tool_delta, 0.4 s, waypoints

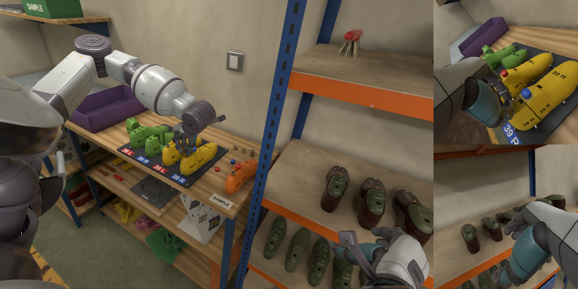R 325 432 273, 2 72 70, 97 -19 17, 80, tips 21 8 153, 30 108 155, 6 108 154. L -106 535 733, -3 100 5, 63 6 -78, 9, tips 22 -43 153, 30 -75 155, 6 -70 153. Base. Camera 1514, 2 57 82, 100 -4 0

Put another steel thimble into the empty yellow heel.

R500500500500500500501t500500500i500500500m500500500 L500501510500500500491t503490497i499509497m500500500 B500500500
